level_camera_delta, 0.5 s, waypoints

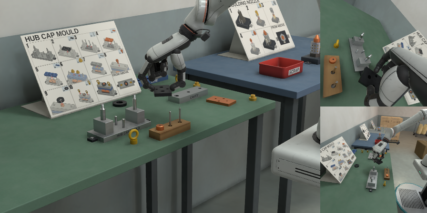R 3 503 1675, -3 100 5, -100 -2 -7, 28, tips 23 33 158, 23 101 161, 9 64 89, -14 61 80, -31 59 72. Base. Camera 608, 0 32 95, 100 1 0

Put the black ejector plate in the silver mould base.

R393450418502562501485t501516495i502484494m500500500r500500500l501499501
